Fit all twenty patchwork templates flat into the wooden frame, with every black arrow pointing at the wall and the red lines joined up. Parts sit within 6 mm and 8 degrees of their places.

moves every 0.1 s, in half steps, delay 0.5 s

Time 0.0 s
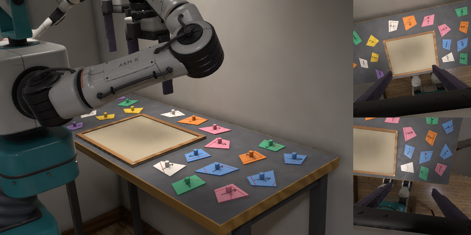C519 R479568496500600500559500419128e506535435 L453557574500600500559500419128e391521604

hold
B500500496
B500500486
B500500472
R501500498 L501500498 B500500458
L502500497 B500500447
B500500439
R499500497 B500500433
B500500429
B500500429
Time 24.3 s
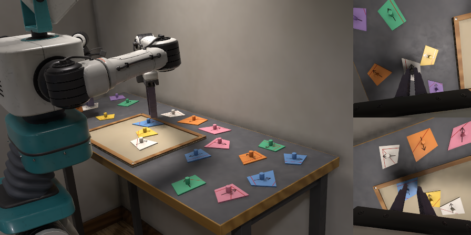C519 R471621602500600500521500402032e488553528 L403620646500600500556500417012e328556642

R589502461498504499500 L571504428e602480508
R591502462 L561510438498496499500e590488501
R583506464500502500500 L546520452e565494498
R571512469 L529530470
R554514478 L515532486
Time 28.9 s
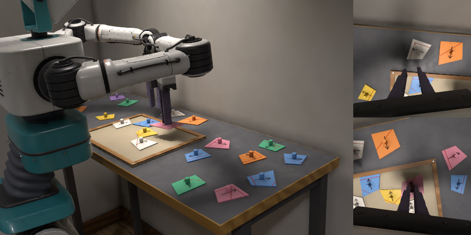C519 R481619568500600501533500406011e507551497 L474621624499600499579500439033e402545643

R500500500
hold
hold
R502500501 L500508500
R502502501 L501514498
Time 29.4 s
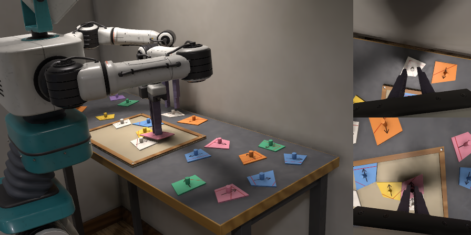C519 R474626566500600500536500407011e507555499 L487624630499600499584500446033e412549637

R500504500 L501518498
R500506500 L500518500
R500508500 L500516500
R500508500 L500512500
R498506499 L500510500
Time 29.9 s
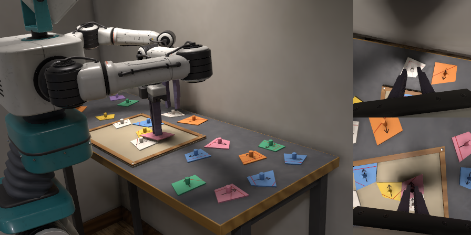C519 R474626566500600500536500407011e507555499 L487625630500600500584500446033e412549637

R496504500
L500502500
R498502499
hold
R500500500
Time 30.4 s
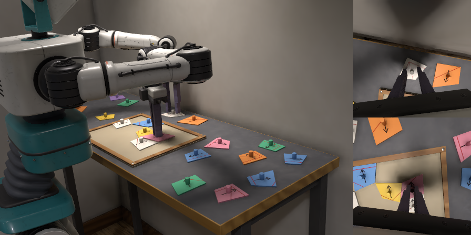C519 R474628566500600500536500407011e507556499 L487629630500600500584500446033e413551637

R500500500500502500521 L498500499500500500468
hold
hold
hold
hold
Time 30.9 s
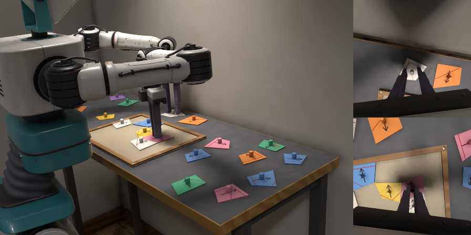C519 R473628566500600500536500407011e507556499 L487630630500600500584500446033e413552637

hold
hold
hold
hold
hold
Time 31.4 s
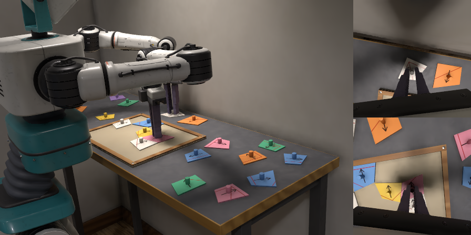C519 R473629566500600500535500406011e507556499 L487630630500600500584500446012e413552637

R500498500 L500498500
R500486500 L500484500
R503476499 L501466498
R508472493 L502460489500506500500
R522472485 L504462477500514500500
R544478472e512480456 L509468452500528500500
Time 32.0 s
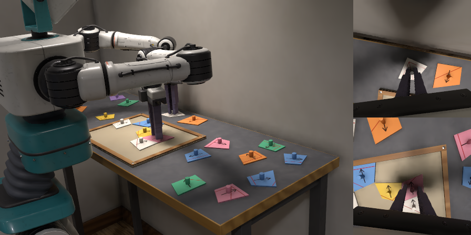C519 R473628566500600500535500406032e507556499 L487630630500600500584500446012e413552637

R562486457 L512476431499540502500e523486481
R578492445 L513486413499550502500e527488477
R588496440500498500500 L516490403500556500500e533490471
R590500439 L516496401500558500500
R590500439 L517496402500556500500
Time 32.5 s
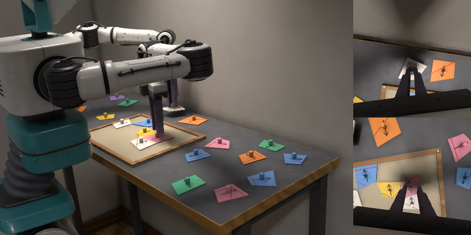C519 R476623565500600500535500406032e507553496 L487622627500600500581500442012e413548637

R591500437 L516498401500556500500
R591500437 L516498401498558499500
R591500437 L516498401498558499500
R590500439 L516502403500556500500
R590502439 L514508416500550500500
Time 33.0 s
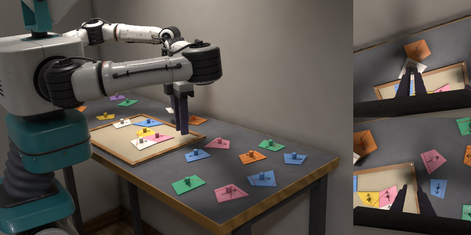C519 R498620550499600501536501407032e511551475 L491618603500600500545500411012e421545630

R589504438 L510516430498540499500
R579508446499498497500 L507524451498528499500
R564512456 L506530473500516500500
R545516470 L503530488500508500500
R526516483 L500524496
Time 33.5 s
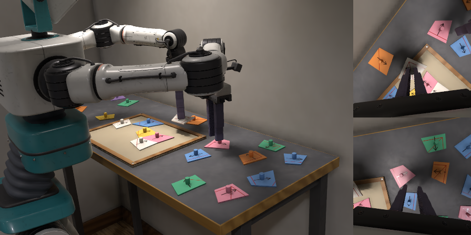C519 R523620532499600501536501407032e509553458 L495618576500600500491500400012e432546616

R511510493 L500514500
hold
hold
R500500500
hold
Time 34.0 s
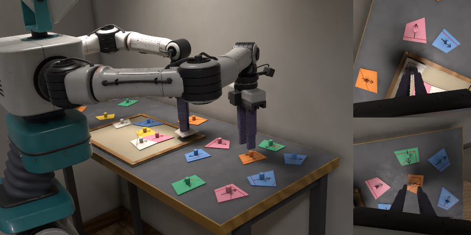C519 R542623519500600501537501407032e508555452 L497624564499600500467500406012e437550608

R502506501 L497500501
R502512501 L497502501
R500516500 L498504499
R500518500 L498506499
R500516500 L500508500
R499512502 L500508500
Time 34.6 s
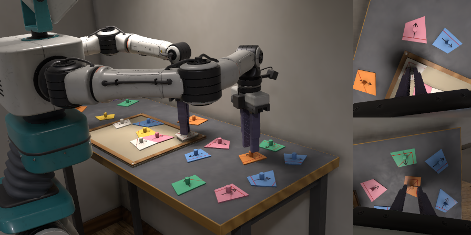C519 R544625518500600500537500407032e508555452 L497626564500600500467500406012e437551608

R499510502 L501506498
R500506500 L503504499
L503502499
hold
hold
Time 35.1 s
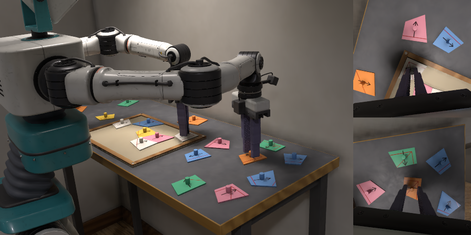C519 R544629518500600500537500407032e508557452 L497628564500600500467500406012e437552608

R500500500500500500468 L500500500500500500521
hold
hold
hold
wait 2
R500498500 L500498500
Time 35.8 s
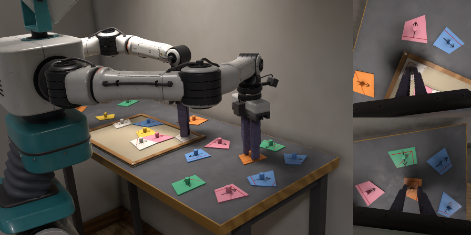C519 R544630518500600500537500407032e508557452 L497629563500600500467500406012e437552608

R500484500 L500488500
R497466501500502500500 L499476502
R487460502500506500500 L500470507500498500500
R474462506499512502500e497480494 L504472514500494500500
R449470508499522502500e495478488 L506480526500490500500
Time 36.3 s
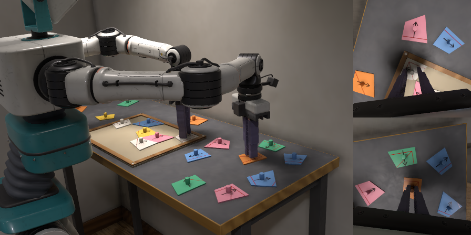C519 R544630518500600500537500407011e508557452 L497629563500600500467500406033e437552608

R424478512500534500500e494488483 L508486539500488500500
R405486517500542500500 L510490547500486500500
R394490520499546502500 L511494553500482500500
R388496519499550502500 L512500555500480500500e491494516
R387498520501550503500 L511502557500482500500
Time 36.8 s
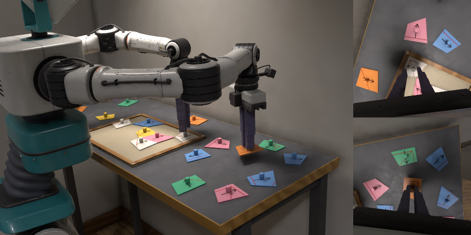C519 R541622519500600500532500405011e507554451 L497623565500600500469500405033e436549609

R387498520501550503500 L511500557500482500500
R387498520501550503500 L511500557500482500500
R389498521501550503500 L511500557502482501500
R387498520501550503500 L512500555502482501500
R387500520501550503500e511486564 L512502555501482498500
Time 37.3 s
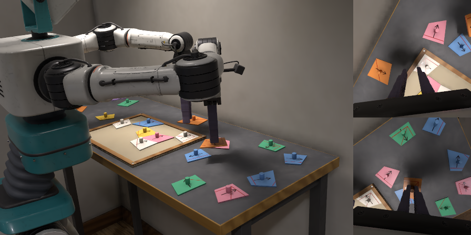C519 R515618523501600500492500400011e506551448 L500620578500600500484500401033e434548613

R391502521501550503500e509486577 L510504554501482498500
R402508518501544503500e506492575 L509508549500484500500
R419516513501536503500 L509514540500486500500
R444526509499524502500 L507516527501490498500
R466530506500514500500 L505514515
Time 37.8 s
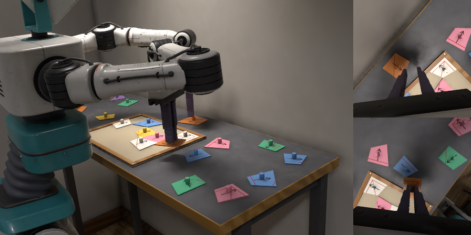C519 R484617528501600500447500415011e509550458 L503620594499600500501500400033e432549616

R485530503502508501500 L500510507502498501500
R497524501
R500514500
hold
hold
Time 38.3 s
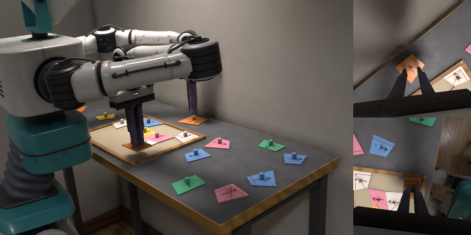C519 R460621533500600499420500440011e510549478 L506623606500600500515500401033e432551617

hold
R502500501 L500506500
R502502501 L501514498
R502504501 L501518498
R502506501 L501518498
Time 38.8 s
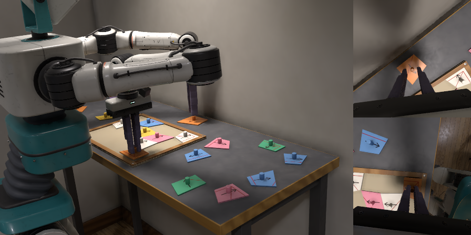C519 R458626533500600500418500443011e510552480 L506624607499600500516500401033e432552617

R500508500 L500516500
R500508500 L500512500
R499506497 L500508500
R499504497 L500506500
hold
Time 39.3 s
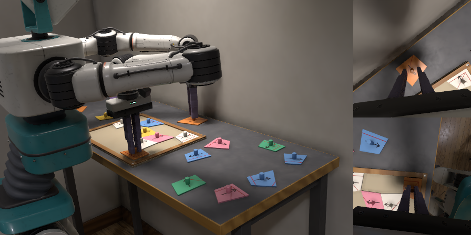C519 R458627533500600500418500443011e510552480 L506627607499600500516500401033e432553617

hold
L500500500
hold
R500500500500498500521 L500500500500500500468
hold
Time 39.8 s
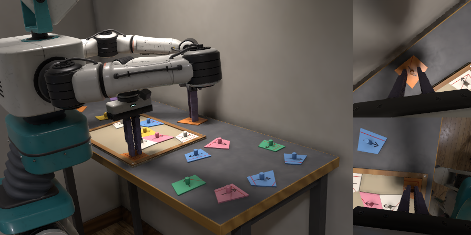C519 R458628533500600500418500443011e511553479 L506630607499600500516500401033e432555616

hold
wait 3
R500498500 L500496500
R500488500 L500482500
R503476499 L498466499498498499500
R508472502 L492460498500492500500
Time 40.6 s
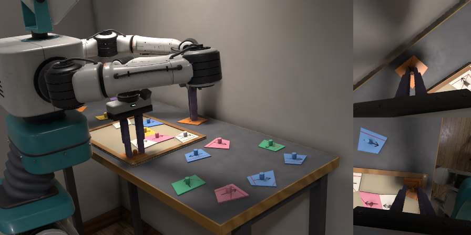C519 R458628533500600500418500442032e510553480 L506630607499600500516500401012e432555617

R516474505 L484462495500482500500
R534478508 L471470490500462500500
R551484511500498500500 L457478487500444500500
R564492514 L447488483499432502500
R572496516500498500500e499496469 L440494479497424501500
R574498515 L439498479497418501500e460478537
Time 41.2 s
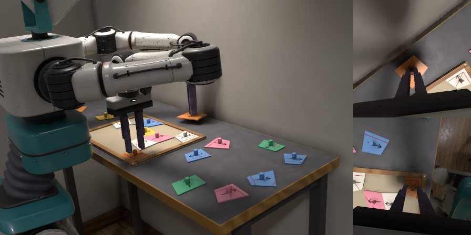C519 R459624533500600500418500442032e510551479 L505624606500600500519500402012e431552618

R574500515501498498500 L438498480497418501500
R574502515499496497500 L437498478499418502500
R575500518 L437500478499418502500
R575500518501498498500 L438498480499418502500
R573500517501498498500 L438498480497418501500
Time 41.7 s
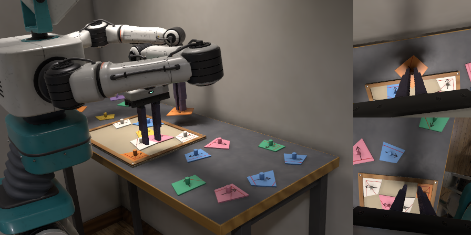C519 R474620536499600500419500441032e510549471 L493619602501600501567500426012e422546628

R573500517500498500500 L439498479497418501500e467480518
R573500517500498500500 L438500480499418502500
R574502515501496498500 L439498479499418502500
R572504516 L439498479499418502500
R564508514 L438498480499420502500
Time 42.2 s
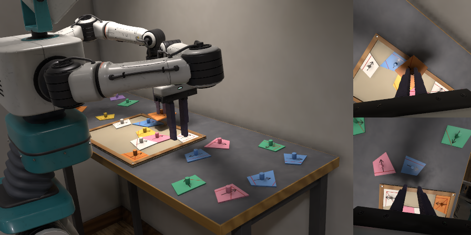C519 R495620541500600500421500439032e510550467 L476618597501600501600499496012e412541636

R553512512501498498500 L438498480497420501500e470480508
R536516509 L439500479497418501500
R522516506 L440502479499420502500
R511510502 L447508483499430502500
L455516486499442502500
